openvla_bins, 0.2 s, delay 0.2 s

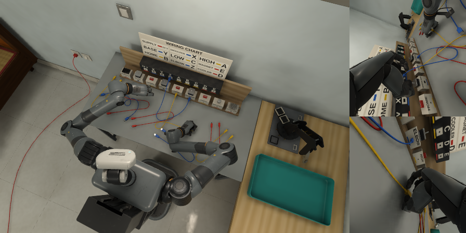R 122 92 1351, 54 38 75, 41 -90 16, 9, tips 17 28 108, 25 63 109, 6 44 74, -13 41 66. L -173 -156 1227, 23 -18 96, -97 -12 21, 15, tips 18 -24 108, 26 -68 109, 6 -43 74, -13 -40 66. Base. Camera 2108, 0 -34 -94

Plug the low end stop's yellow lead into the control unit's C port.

128 128 128 128 128 128 4 127 131 128 128 126 128 128 128 128 128 128 128 128 128 128 128 128 128 41 128 128 128 128 128 128 128 128 128 128 128 128 128 128 128
